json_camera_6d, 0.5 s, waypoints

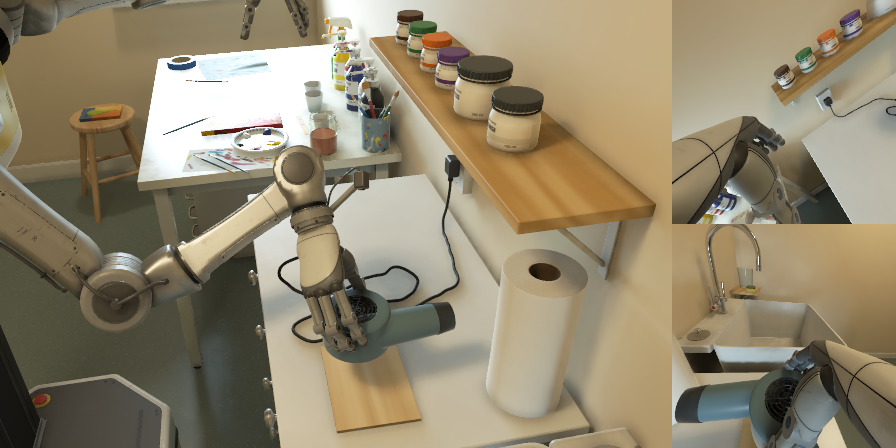R 37 138 927, 48 78 40, -20 54 -82, 94, tips 9 -10 133, 25 98 135, 6 102 135, -11 101 131. L -131 -405 1319, 3 84 54, -98 12 -14, 104, tips 9 10 133, 25 -112 135, 7 -113 135, -11 -113 131. Camera 1553, -3 -84 -54
{"right": {"position": [0.037, 0.138, 0.927], "rotation": [0.853, -0.317, -0.414, -0.196, 0.542, -0.817], "gripper": 0.094, "thumb": [0.009, -0.010, 0.133], "index": [0.025, 0.098, 0.135], "middle": [0.006, 0.102, 0.135], "ring": [-0.011, 0.101, 0.131]}, "left": {"position": [-0.131, -0.405, 1.319], "rotation": [0.183, 0.527, -0.830, -0.983, 0.122, -0.139], "gripper": 0.104, "thumb": [0.009, 0.010, 0.133], "index": [0.025, -0.112, 0.135], "middle": [0.007, -0.113, 0.135], "ring": [-0.011, -0.113, 0.131]}}

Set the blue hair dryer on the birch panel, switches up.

{"right": {"position": [0.040, 0.211, 0.942], "rotation": [0.849, -0.318, -0.422, -0.205, 0.536, -0.819], "gripper": 0.079, "thumb": [0.005, 0.039, 0.134], "index": [0.023, 0.067, 0.132], "middle": [0.007, 0.083, 0.133], "ring": [-0.011, 0.092, 0.132]}, "left": {"position": [-0.131, -0.405, 1.319], "rotation": [0.183, 0.528, -0.829, -0.983, 0.122, -0.139], "gripper": 0.104, "thumb": [0.009, 0.010, 0.133], "index": [0.025, -0.112, 0.135], "middle": [0.007, -0.113, 0.135], "ring": [-0.011, -0.113, 0.131]}}
